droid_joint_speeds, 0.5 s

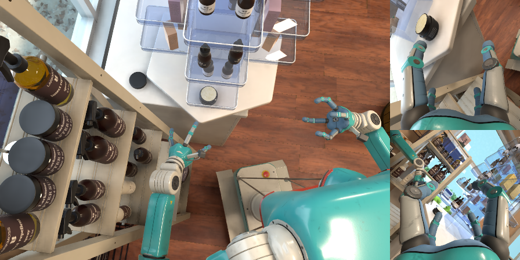R joints -7 9 -20 106 120 -61 -13, 311 -38 1017, 15 90 40, 97 -20 10, 84, tips 0 -49 123, 48 0 123, 0 48 123, -48 0 123. L joints -25 50 -1 122 -112 39 -120, 340 356 879, 63 -45 -63, -58 -81 0, 126, tips 0 70 125, 71 0 124, 0 -72 123, -71 0 124. Torso joints 523. Camera 173 369 1784, 21 -4 -98, -18 -98 0

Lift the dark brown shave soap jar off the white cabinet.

[0.00, 0.00, 0.00, 0.00, 0.00, 0.00, 0.00, 0.34, 0.000, 0.000, 0.000, 0.000, 0.000, 0.000, 0.000, 0.000, 0.000, 0.000, 0.000, 0.000, -0.02, -0.05, -0.03, 0.00, -0.04, -0.17, -0.20, 0.11, 0.000, -0.017, 0.001, -0.015, 0.000, 0.002, 0.000, 0.014, 0.003, 0.014, 0.000, 0.000, 0.000]
